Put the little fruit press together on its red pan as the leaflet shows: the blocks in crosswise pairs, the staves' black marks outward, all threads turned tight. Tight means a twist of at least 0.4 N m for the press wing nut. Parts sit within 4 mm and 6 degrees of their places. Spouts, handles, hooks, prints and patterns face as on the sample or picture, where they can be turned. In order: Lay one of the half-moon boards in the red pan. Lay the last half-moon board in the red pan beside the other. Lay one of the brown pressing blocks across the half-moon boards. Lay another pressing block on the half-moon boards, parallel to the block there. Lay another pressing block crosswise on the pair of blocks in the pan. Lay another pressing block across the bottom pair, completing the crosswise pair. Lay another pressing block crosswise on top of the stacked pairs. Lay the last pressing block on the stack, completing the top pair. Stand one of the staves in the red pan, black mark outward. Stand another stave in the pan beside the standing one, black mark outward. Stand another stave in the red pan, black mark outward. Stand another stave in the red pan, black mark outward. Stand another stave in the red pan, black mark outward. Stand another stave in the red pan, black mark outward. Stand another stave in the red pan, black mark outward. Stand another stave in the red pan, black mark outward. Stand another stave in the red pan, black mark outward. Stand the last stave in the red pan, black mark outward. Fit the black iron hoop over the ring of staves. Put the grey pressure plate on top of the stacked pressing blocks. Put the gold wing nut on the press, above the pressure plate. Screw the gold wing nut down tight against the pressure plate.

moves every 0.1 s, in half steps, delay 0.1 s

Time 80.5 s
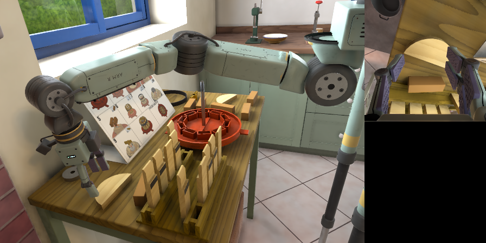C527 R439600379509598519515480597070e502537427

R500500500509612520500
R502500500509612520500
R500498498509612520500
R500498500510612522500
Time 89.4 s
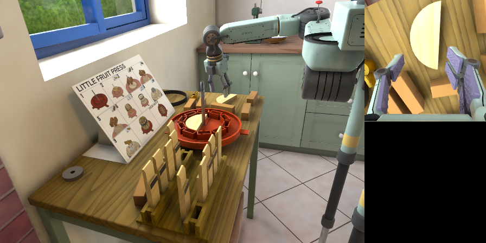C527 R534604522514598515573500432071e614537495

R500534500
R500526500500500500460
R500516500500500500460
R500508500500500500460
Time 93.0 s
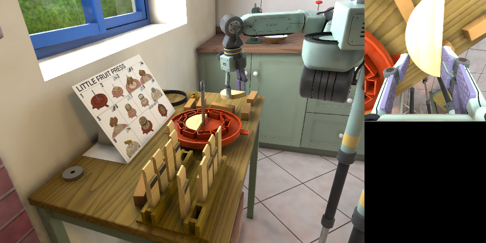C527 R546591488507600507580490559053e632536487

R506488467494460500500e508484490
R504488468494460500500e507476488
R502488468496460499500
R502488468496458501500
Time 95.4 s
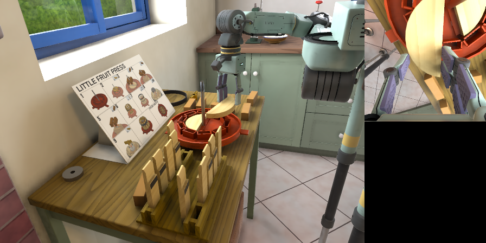C527 R533586458499600495426503567052e615542495

R461512493499460504500
R463514493497462505500
R472516495499468504500
R483516496499476504500
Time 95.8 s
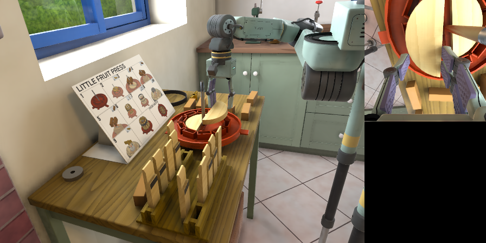C527 R525589456498600493410501544052e607546498

R491510498500486502500
hold
hold
R500500500
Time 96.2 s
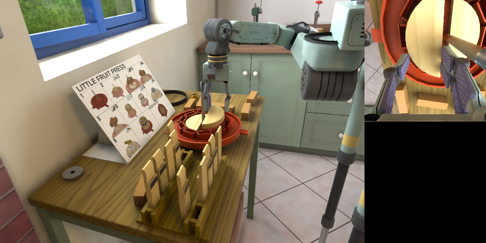C527 R524591456497600493407500536052e605548499

R498502500498500500500
R494510501
R491518504498498500500
R492524502
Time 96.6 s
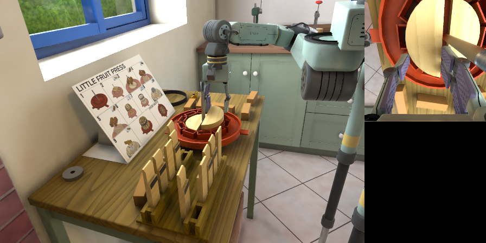C527 R523593456497600492407500536052e605549499

R496526501
R498520500
R500516500500500500510
hold
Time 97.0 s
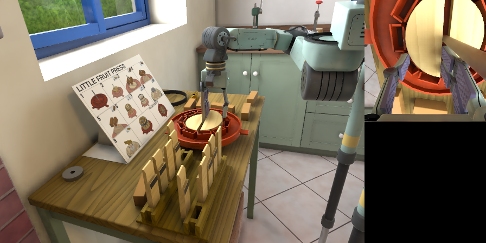C527 R522597456497600492406500535054e605551499

hold
hold
hold
hold
R501482506499502502500
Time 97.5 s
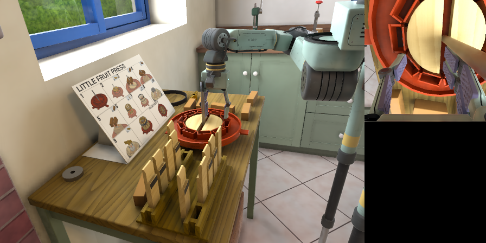C527 R522598456497600492406500535063e605552499

R504466516495504503540
R514468548485508508540
R523484583477510514540
R530498602471512516540
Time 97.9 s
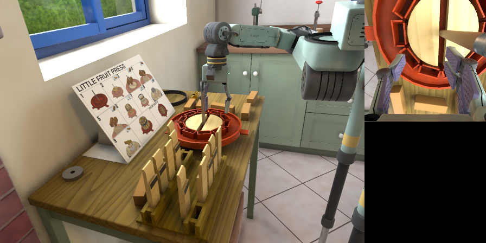C527 R524592463493599485408499539074e615556497

R531506604473512515537
R531510604472512513500
R530512602472512513500
R528514592474510513500
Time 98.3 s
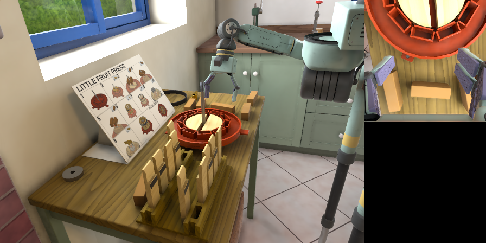C527 R530593485480592466412498547108e627569491

R522518577478510510500
R513522552485506506500
R507522529490504502500
R502514510
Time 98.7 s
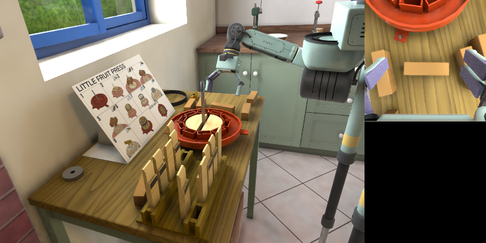C527 R534597499472584454415500552115e629575489

hold
R500500500
hold
R500502500
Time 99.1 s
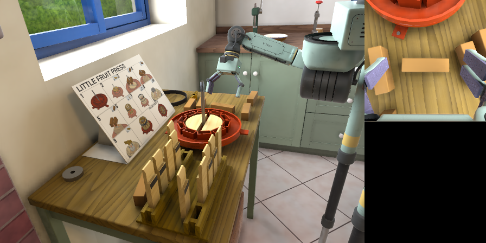C527 R535599499472584454415500553115e629575489

R500516500
R500532500
R500546500
R500550500
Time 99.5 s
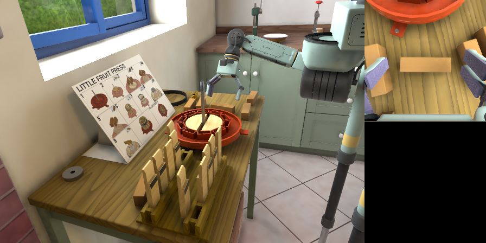C527 R535604499472584454415500553115e629578488

R500542500
R500530500500500500460
R500518500500500500460
R500510500500500500460
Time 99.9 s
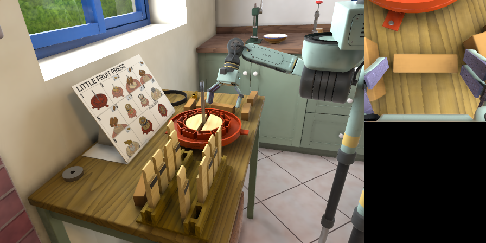C527 R535611499472584453415500553111e629582487

R500504500500502500460
R500502500500502500460
R500500500500500500490
R500500500500500500490
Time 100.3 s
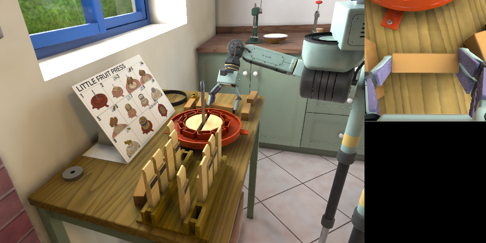C527 R535612499471584454415500553099e630582487

R500500500500500500490
hold
hold
hold
R498482499
